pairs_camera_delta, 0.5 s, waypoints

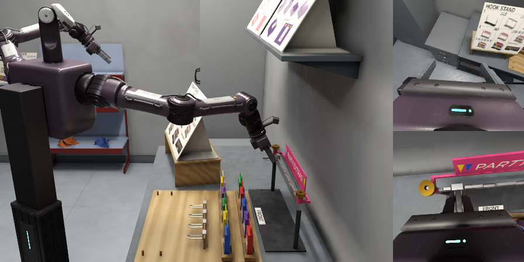R 314 113 1589, 51 81 29, 0 34 -94, 18. L -464 -378 2020, 68 62 39, 23 33 -92, 110. Base. Camera 827, 0 -94 -33

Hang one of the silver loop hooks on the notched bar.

R: position x=+0 y=+17 z=+6 rotation rx=-0.3 ry=+0.4 rz=-1.1 grip=-7 | L: position x=+0 y=+1 z=+0 rotation rx=-0.4 ry=-0.1 rz=+0.1 | base forward=+0 left=+0 turn_left=+0.0
